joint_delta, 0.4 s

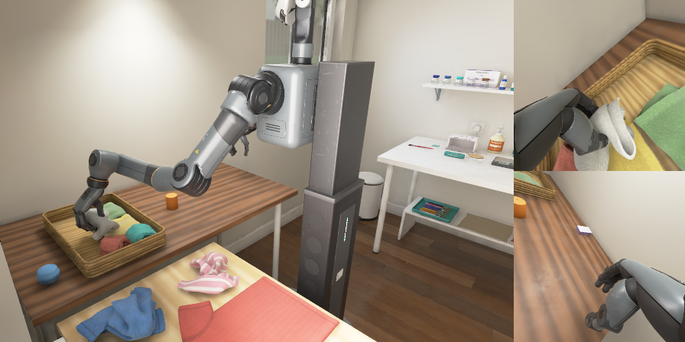R joints 22 64 -48 121 38 -54 37, 513 -184 887, -6 -3 -100, 90 42 -7, 50, tips 17 14 124, 27 80 125, 6 80 125, -16 80 121. L joints 6 38 0 81 16 -86 85, 485 550 811, 0 -26 -97, -4 -97 26, 20, tips 13 -29 123, 25 -64 124, 6 -66 125, -14 -61 122. Torso joints 712. Base. Camera -560 910 1378, 61 -70 -36, -75 -66 2

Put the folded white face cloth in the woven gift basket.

R500500500500500500500501t500500500i500500500m500500500r500499500 L504498498486501510499485t505485496i499506498m500505498r500501499
